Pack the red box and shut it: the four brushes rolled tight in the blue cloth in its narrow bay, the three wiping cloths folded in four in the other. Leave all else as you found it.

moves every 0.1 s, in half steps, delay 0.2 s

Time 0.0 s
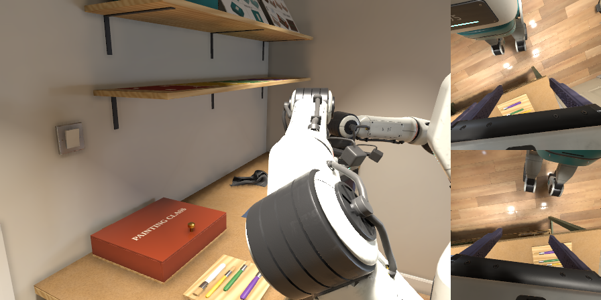C515 R571603444500600500428500431128e643547460 L534585380500600500428500430128e516534309

hold
R500500507502502501500 L493502507502500504500
R498500518505506503500 L482506517507498507500
R497498531511512505500 L467512529513498513500
R497498543515516507500 L453514541519498519500
R497496550516518508500 L447512547521498523500e500500496
R499494554516520508500 L447508549521496523500e503498495
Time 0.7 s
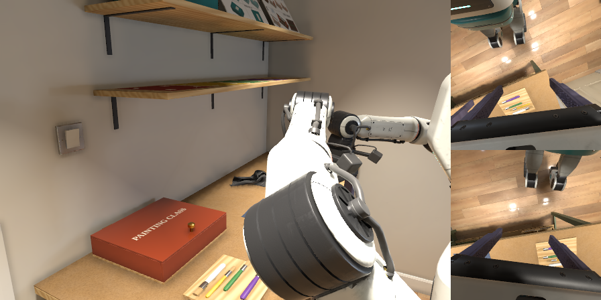C515 R570603449497600506424502435128e645547460 L528586385492599507429500430128e515535309

R502492553516520508500 L448502548523496524500
R502492553518518509500 L448498545523498524500
R503490554518518509500 L449494543523498524500
R505488553518520509500 L449490543523496524500
R507488552516520508500e518490495 L450486542523496524500e503496495
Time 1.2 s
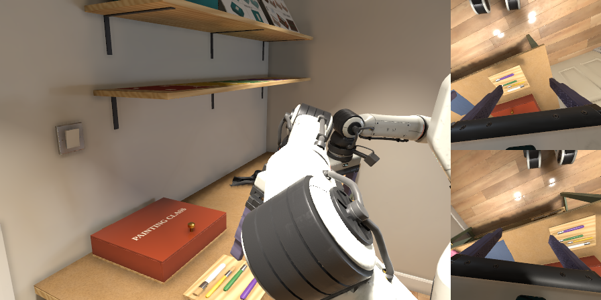C515 R570601464492597522413504451128e649546460 L514588398471592526431499428128e515536308

R509486553516518508500 L452484538521498523500e499500497
R512484552518518509500 L455480538522498526500e490510501
R512484552518520509500 L456478536523498524500e487514501
R515482552516520508500 L458472533523498524500
R516480550516520508500 L459468531521496523500
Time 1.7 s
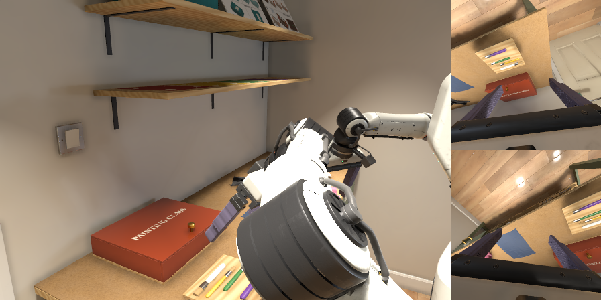C515 R573598478490592539405503468128e654545459 L501583409451576543433499426128e514536308

R515482543515516507500 L465472525518496521500
R512486534513512506500 L475478517515498517500
R507492519 L486484510511500509500
R503496507503502502500
hold
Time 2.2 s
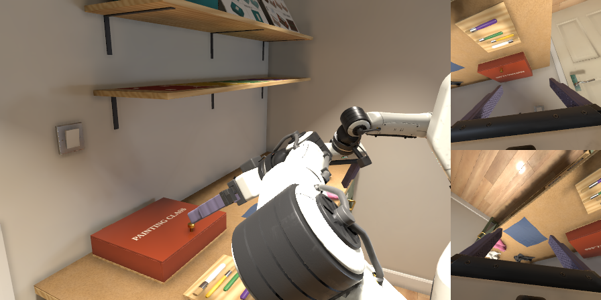C515 R577593490491585552402500483128e657544459 L492576416438558553435500424128e513537308

hold
hold
B500500497
B500500490
L500500500 B500500480
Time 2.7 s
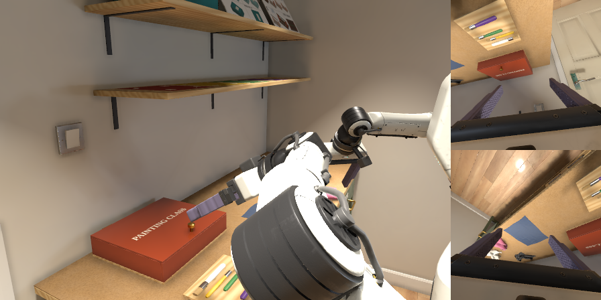C515 R577593490491585552401500483128e658544459 L492576416438557553435500424128e513538308

R502500501 B500500470
L501500503 B500500461
R502500501500502500500 B500500452
B500500444
R502502501 L502500501 B500500438
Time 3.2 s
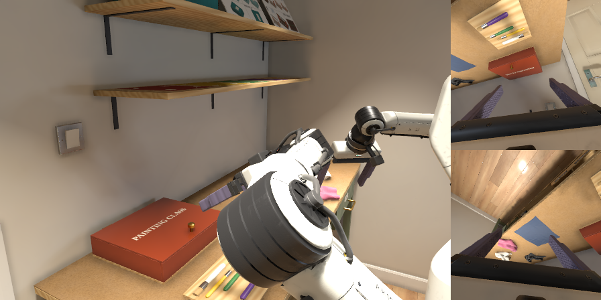C515 R593593494496585553400500494128e668544455 L500576429444558560427500431128e510538317

B500500432
R503500499 B500500427
B500500423
B500500421
B500500420
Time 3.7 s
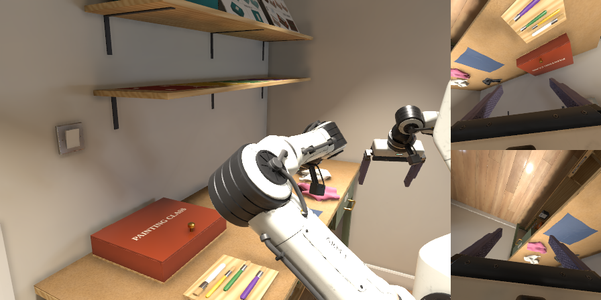C515 R631593496510585552402500520128e693544440 L525576457461558572412500452128e507537345

B500500421
B500500423
B500500425
B500500429
B500500435
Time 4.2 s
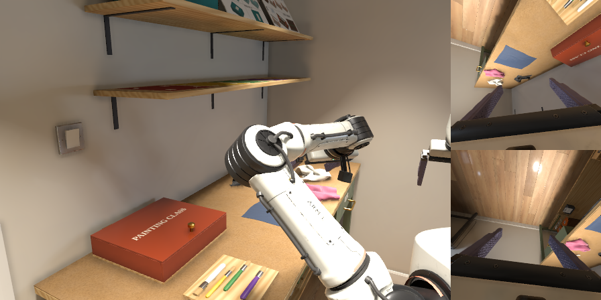C515 R675593486525585547412499548128e718545415 L562576481484558580402500480128e512537379

B500500441
B500500448
R499500502 B500500456
L498500499 B500500466
R497500501 B500500475
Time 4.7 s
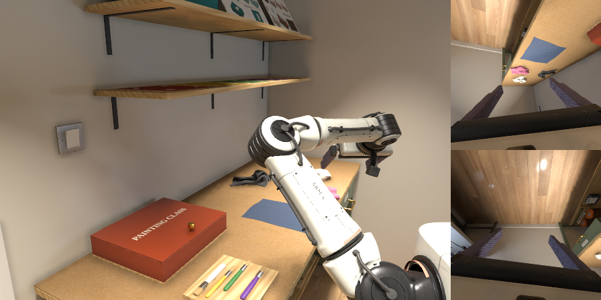C515 R706593470535585540425499567128e731545389 L595576490502558582400500503128e523537404

B500500485
R497500501 L497500501
B504500500
B512500500
B520500500
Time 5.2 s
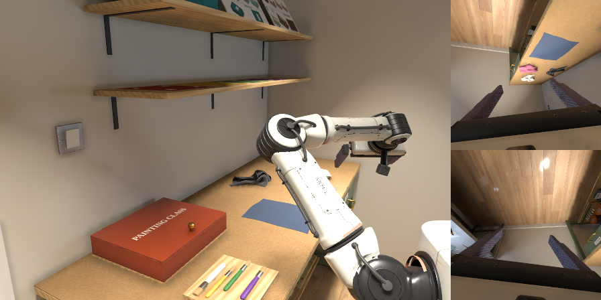C515 R713593465538585537430500571128e734544380 L604576492508557581400500509128e527538412

B528500500
B535500500
B542500499
B547500499
B553500500
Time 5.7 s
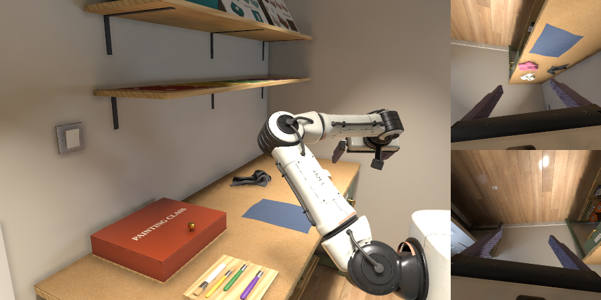C515 R716593478538585538430500571128e736544392 L606576506508557582400500509128e529538424

B558500500
B562500500
B566500500
B568500500
B570500500
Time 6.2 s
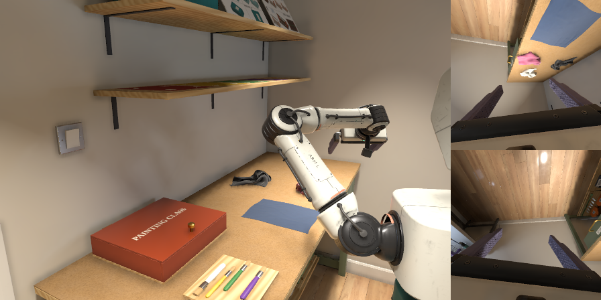C515 R722593509538585537430500571128e742544422 L612576536508557581400500510128e535538453

B571500500
B571500500
L500500500 B570500499
B568500499
B565500500
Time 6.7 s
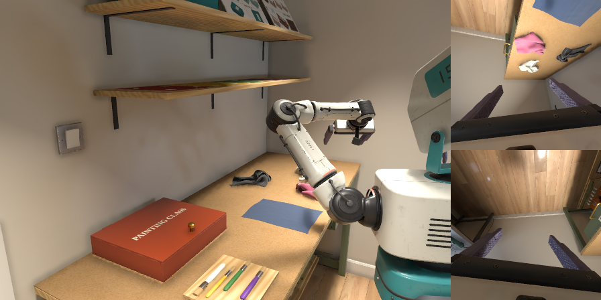C515 R729593547538585537430500572128e749544459 L620576575508558581400500510128e542538491

B562500500
B558500500
B552500500
B547500500
B541500500
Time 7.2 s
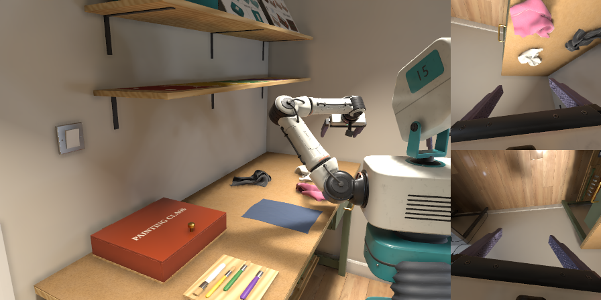C515 R736593581538585537430500572128e756544494 L626576608508558581400500510128e549538526

B534500500
B527500500
R499498497500498500500 B519500500
B512500500
R500498500500500500500
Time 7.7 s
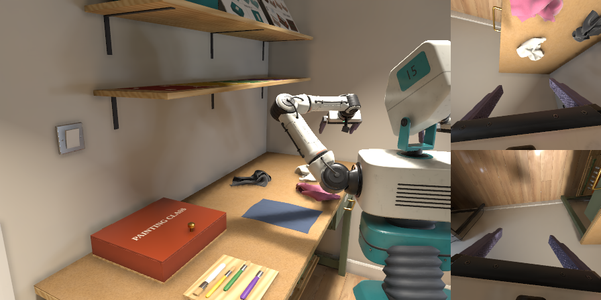C515 R740593600538585537430500572128e760544514 L630576627508558581400500510128e553538546

B500500505
R499500497 B499500512
B500500521
R499500502 B501500529
L497500501 B501500537
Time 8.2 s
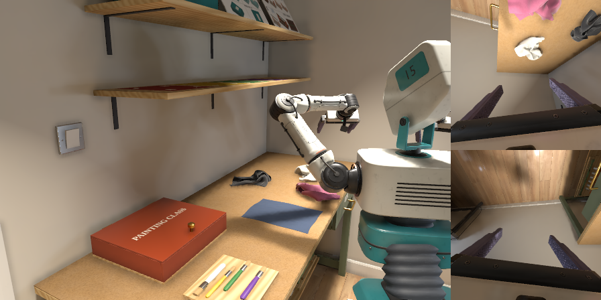C515 R737593603537585538428500570128e760544519 L627576628506557582400500507128e553538548

B500500544
R497500501 L498500499 B500500551
B500500558
B500500563
B500500568
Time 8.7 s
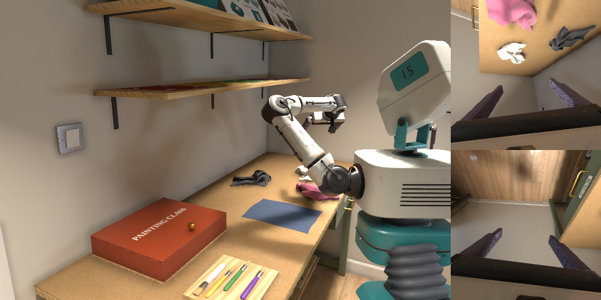C515 R716593617530585543418500557128e753544536 L603576623493557582400500491128e544538533

L498500499 B500500572
R499500502 B500500576
B500500579
B500500581
B500500582
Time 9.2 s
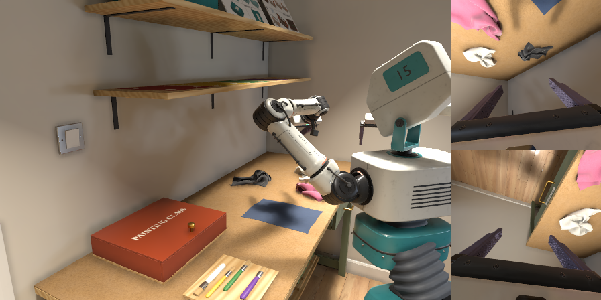C515 R677593631517585550406500533128e735544562 L567576606471557577407500465128e534538504

B500500582
B500500581
L500500500499498502500 B500500580
B500500578
B500500574
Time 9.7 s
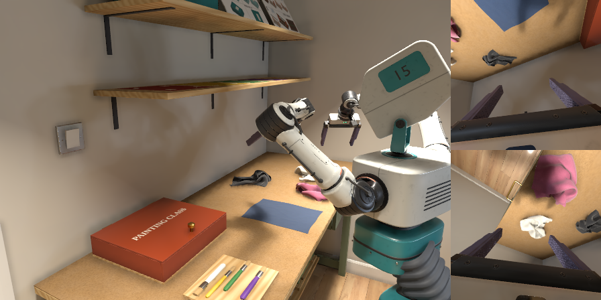C515 R626593632500585553400500499128e700544589 L530576572447557562424500435128e534538462

B500500570
B500500565
L500500500500500500500 B500500560
B500500554
R502500501 L502500501 B500500548
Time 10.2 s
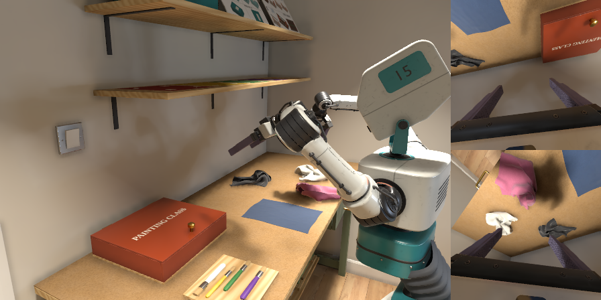C515 R591593623487585551403500475128e676544598 L512576541433557547442500419128e542538438

B500500541
B500500533
B500500525
R502500501 L501500503 B500500516
R503500502 B500500508
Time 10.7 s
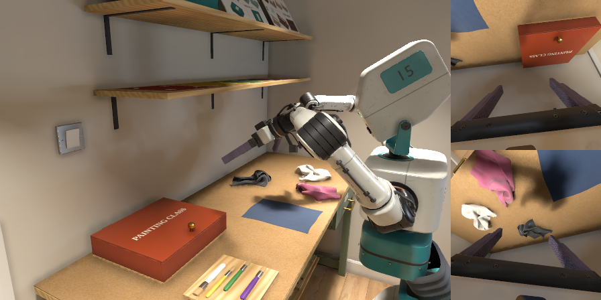C515 R569593612479585549408500460128e656544601 L505576519427557536456500410128e551538421

hold
hold
hold
L498502499500500500495
L493512489
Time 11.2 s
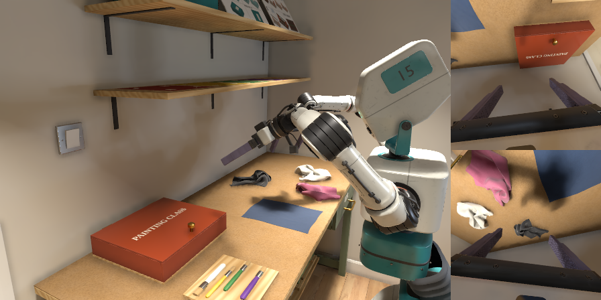C515 R567593611478585548409500458128e653544601 L504576517426557535458500409128e553538418

L483528475498502499484
L472544461499504497500
L464556451499504497481
L462560448498504496500
L462560448498504496490
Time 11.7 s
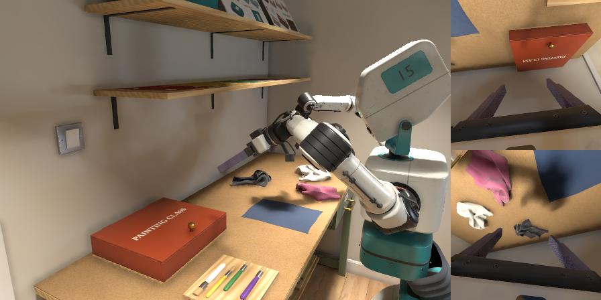C515 R567593611478585548409500458128e653545601 L500583510427558536456500410102e551542413

L462562445498504496500
L462562445498504496489
L462560448498504496500e494572449
L462558448498504496489
L462560445499504497500
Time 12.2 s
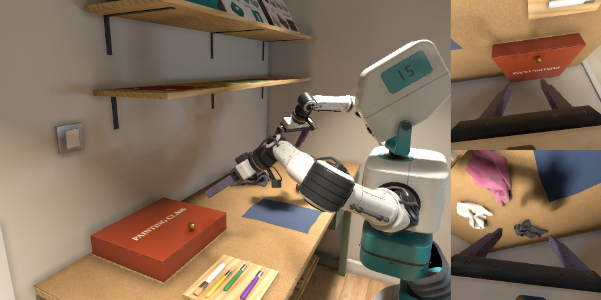C515 R567593611478585548409500458128e653545602 L489600496431562537452500412080e548558398

L464558449499504497495e512560458
L470548457e509550470
L479534470498502499500
L489516484
hold
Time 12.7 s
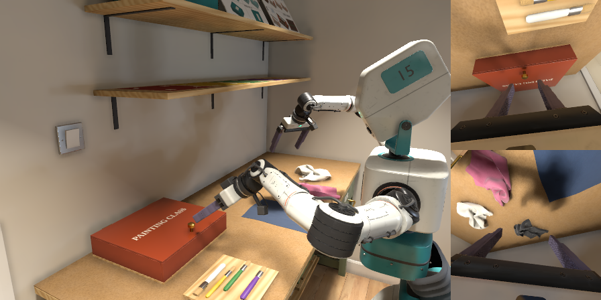C515 R567593611478585548409500458128e653544601 L480615483434564539449500414064e550575386

L500500500
hold
L499502502
L496508507
L489516514
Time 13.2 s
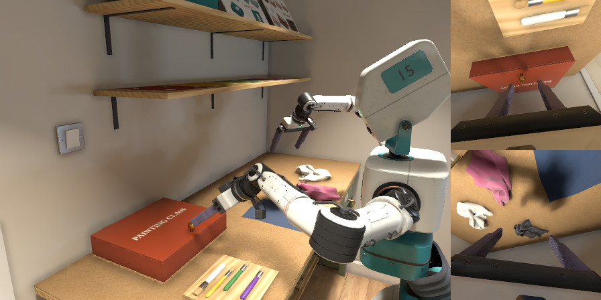C515 R567593611478585548409500458128e653544602 L479616482434564539449500414064e550577385

L483526523501498498500
L477534528501496498486
L471536527
L468534525500500500477
L474528519
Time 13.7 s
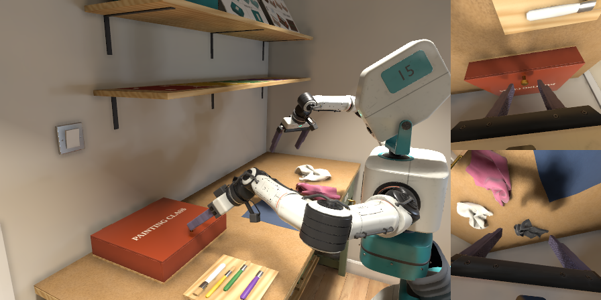C515 R567593611478585548409500458128e653544602 L475622487434564538450500413064e546575390

L481520512
L490510505
hold
hold
hold
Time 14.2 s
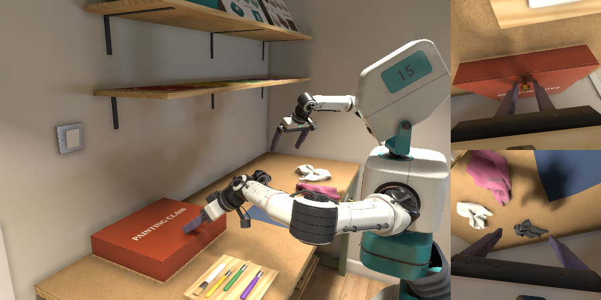C515 R567593611478585548409500458128e653544602 L469628491434565538450500413041e542575396

hold
L500500500500500500495
hold
hold
hold
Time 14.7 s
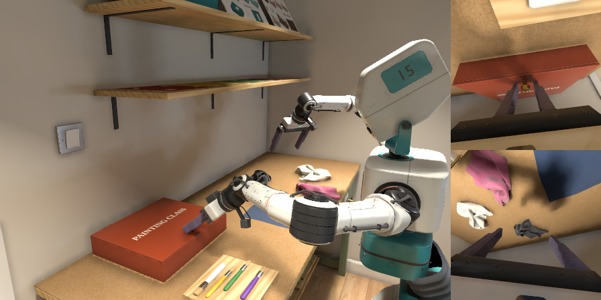C515 R567593611478585548409500458128e653544602 L469628491434564538450500413041e542575396

L500500500500500500495
hold
L500500500500500500495
hold
L500500500500500500495
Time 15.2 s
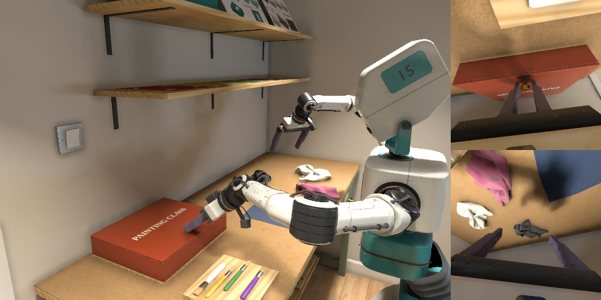C515 R567593611478585548409500458128e653544602 L469628491434564539450500413026e542575396

hold
L499500497500500500495
hold
hold
hold
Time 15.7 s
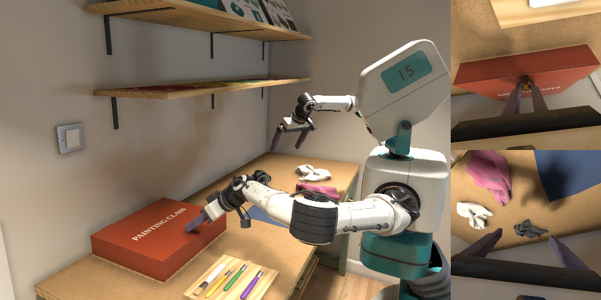C515 R567593611478585548409500458128e653544602 L469628491434564539450501414023e542575396

hold
L498498499
L498496499499498502500
L497492498
L497490498
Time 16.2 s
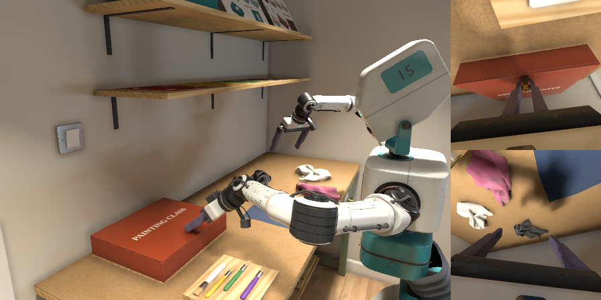C515 R567593611478585548409500458128e653544602 L469628491434565539450500414023e542575396

L497488498
L497490498e503492499
L497492498e503492499
hold
L498496496
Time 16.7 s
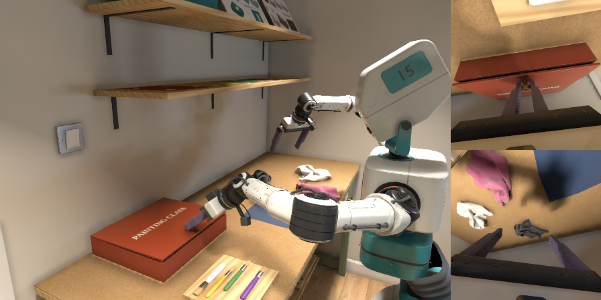C515 R567593611478585548409500458128e653544602 L469626491434565538450500413023e542574396

hold
hold
L500500500500500500500
hold
hold
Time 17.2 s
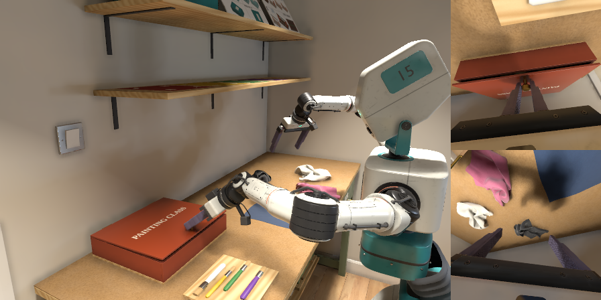C515 R567593611478585548409500458128e653544601 L469626491434565538450500413023e542573396

hold
L500498500500500500510
L500498500500500500506
hold
hold
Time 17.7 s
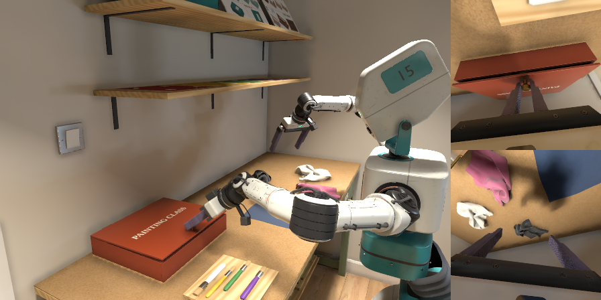C515 R567593611478585548409500458128e653544601 L469626491434565538450500413023e542573396

hold
hold
hold
hold
L498506499
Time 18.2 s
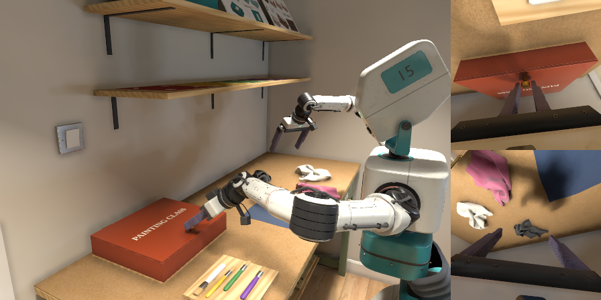C515 R567593611478585548409500458128e653544601 L469626491434565538450500413029e542573396

L497510498499500502500
hold
L500504500
hold
L500500500
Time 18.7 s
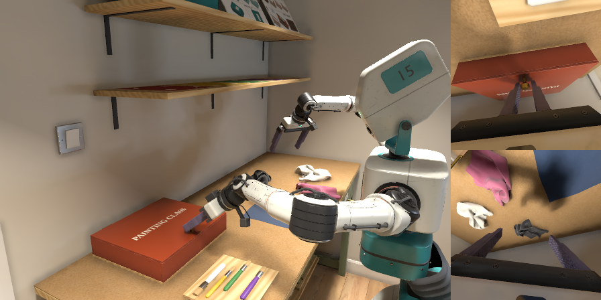C515 R567593611478585548409500458128e653544601 L469627491433564538450499413029e542574396

L500500500500500500494
hold
hold
hold
L499500497500500500494
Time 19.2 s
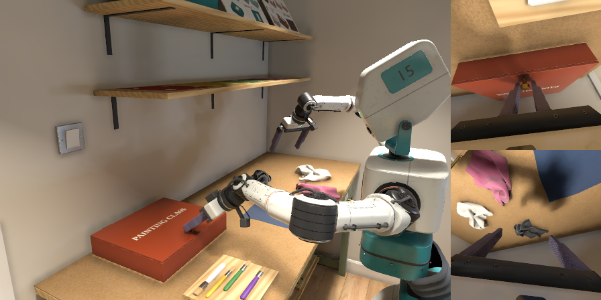C515 R567593611478585548409500458128e653544601 L469627491433564538450499413025e542574396

hold
hold
hold
L498490499499500497500
L497480498
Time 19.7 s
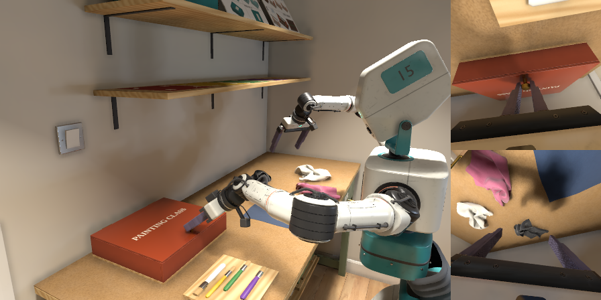C515 R567593611478585548409500458128e653544601 L469627491434564538450499414023e542574396

L496466500499500494500
L494458501497498493500
L491454504495498492500
L491456504497500493500
L490454505496500495500
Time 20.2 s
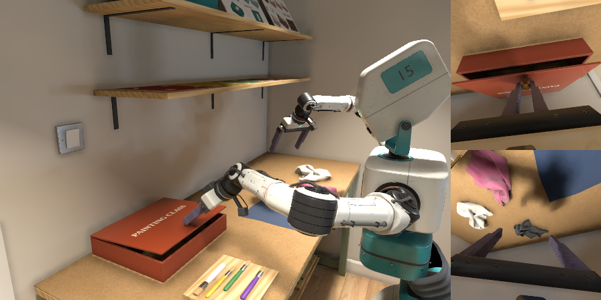C515 R567593611478585548409500458128e653544601 L468621491437569536450500413023e542571398

L487456506496500495500e497472524
L486456508497500493500e497470527
L486458508497498493500
L483460508496498495500
L483460508496500495500
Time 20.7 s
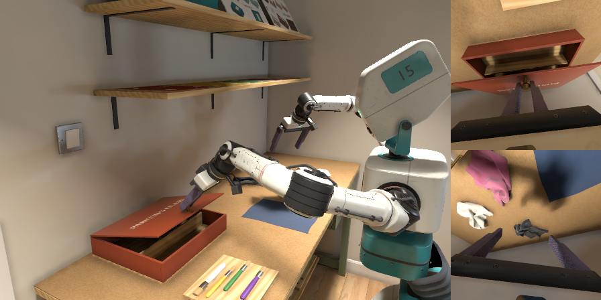C515 R567593611478585548409500458128e653544601 L465609493443575534450501414023e541564404

L486468508496500495500
L489476507
L492488505500500500500
hold
hold
